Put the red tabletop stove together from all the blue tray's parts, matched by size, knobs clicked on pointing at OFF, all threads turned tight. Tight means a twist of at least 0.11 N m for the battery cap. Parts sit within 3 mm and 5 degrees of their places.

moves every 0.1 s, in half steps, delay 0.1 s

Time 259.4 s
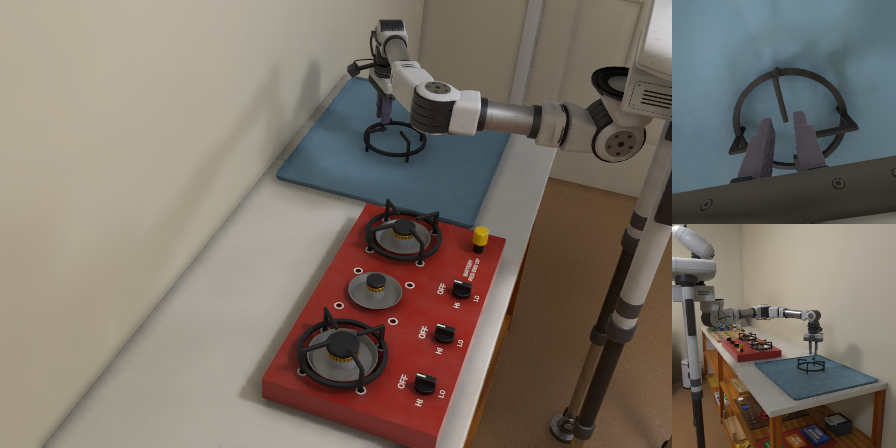C539 R532770694499600500464500593021e550708606

R500504500
R500522498
R500540498
R500544500
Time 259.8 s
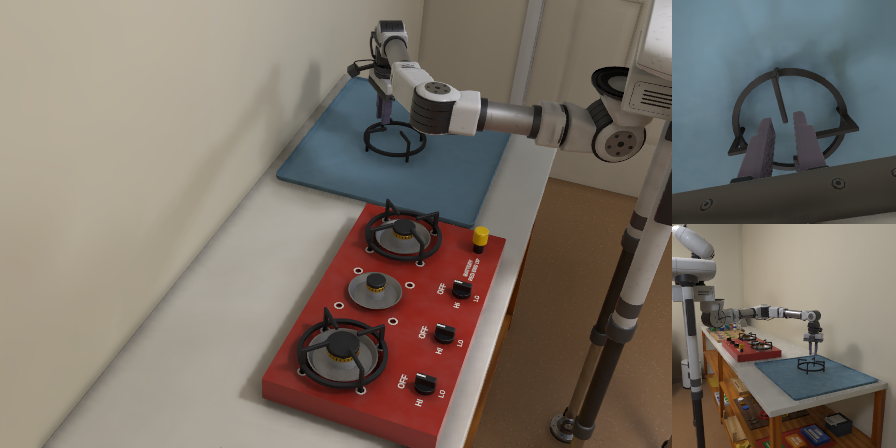C539 R532773694500600500464500593021e550710606

R500534500
R500518500
hold
hold
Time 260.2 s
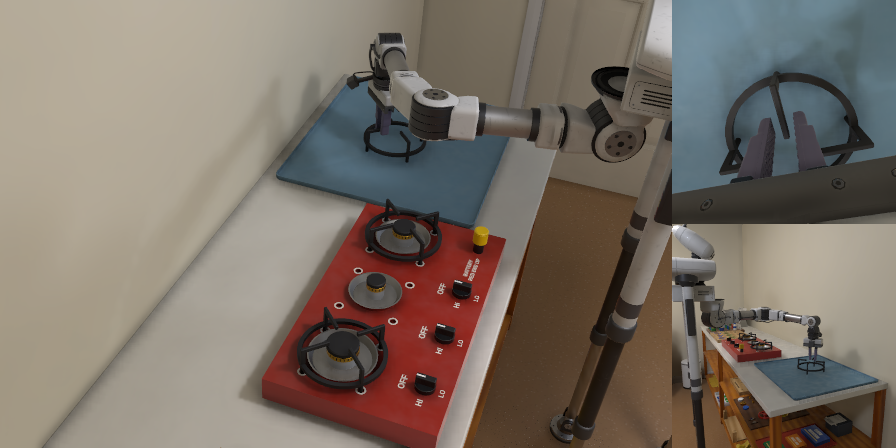C539 R532779694500600500464500593021e550713606

R500500500500500500479
hold
hold
hold
hold
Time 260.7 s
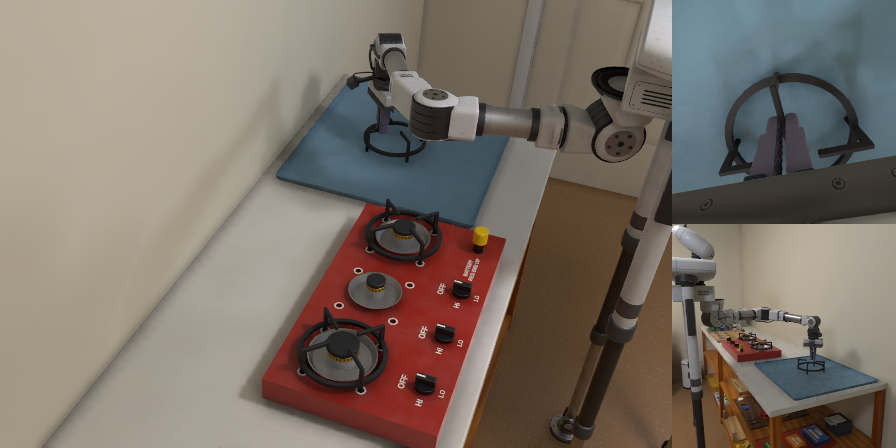C539 R532779694500600500464500593006e550713606

hold
R500496500
R500478500
R499456496
R498428482
R497414462
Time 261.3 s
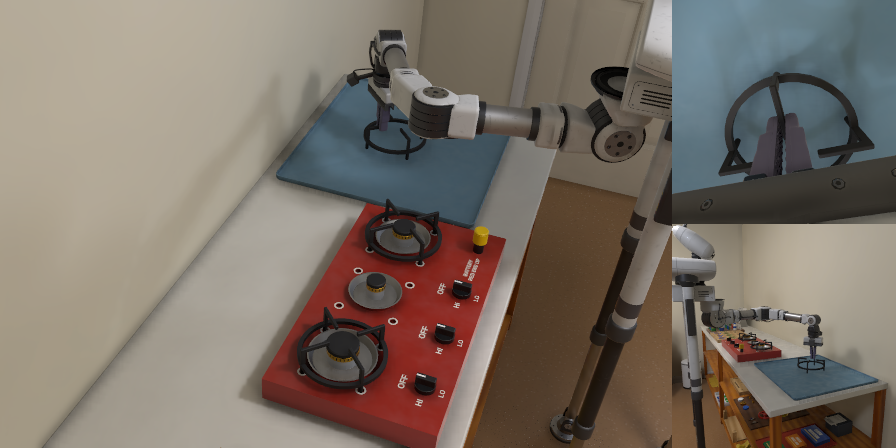C539 R532774694499600500465500593006e550709605

R493412436500498498500
R488426414500498498500e504470419
R486444396
R484456389
